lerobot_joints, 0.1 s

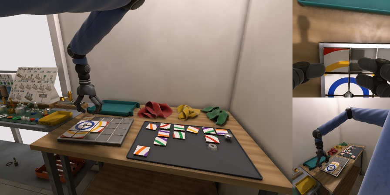R joints 108 4 -115 103 -63 12 -106, 662 148 62, 1 1 -100, 40 -92 0, 51, tips 0 -38 161, 15 36 162, -15 36 162. Torso joints 633. Base. Camera 225 -571 390, 79 54 -29, 56 -83 -1
{"j1.pos": 108.1, "j2.pos": 4.4, "j3.pos": -114.8, "j4.pos": 103.2, "j5.pos": -63.1, "j6.pos": 11.8, "j7.pos": -105.7, "grip.pos": 34, "thumb_x.pos": 0.0, "thumb_y.pos": -37.6, "thumb_z.pos": 160.6, "index_x.pos": 15.2, "index_y.pos": 36.1, "index_z.pos": 162.2, "middle_x.pos": -15.2, "middle_y.pos": 36.2, "middle_z.pos": 162.0, "t1.pos": 633.1, "forward.pos": 0.0, "left.pos": 0.0, "turn_left.pos": 0.0}

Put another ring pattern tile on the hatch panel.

{"j1.pos": 108.8, "j2.pos": 8.1, "j3.pos": -114.5, "j4.pos": 104.3, "j5.pos": -64.3, "j6.pos": 12.3, "j7.pos": -101.7, "grip.pos": 34, "thumb_x.pos": 0.0, "thumb_y.pos": -37.8, "thumb_z.pos": 160.7, "index_x.pos": 15.2, "index_y.pos": 35.8, "index_z.pos": 161.8, "middle_x.pos": -15.2, "middle_y.pos": 35.8, "middle_z.pos": 161.7, "t1.pos": 633.0, "forward.pos": 0.0, "left.pos": 0.0, "turn_left.pos": 0.0}
